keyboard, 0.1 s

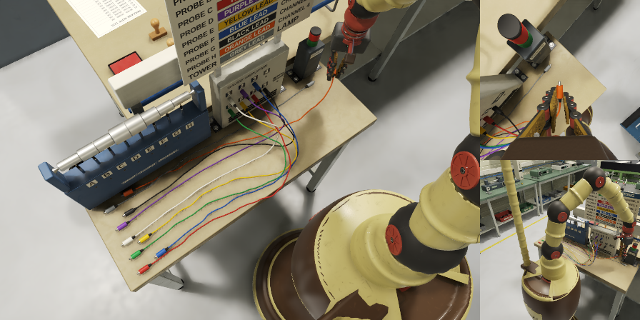R 303 816 651, 1 100 6, 99 0 -16, 12. Camera 986, 2 92 40, 100 -2 0

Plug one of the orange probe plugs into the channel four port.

> a9 r10 s6 q4 x12
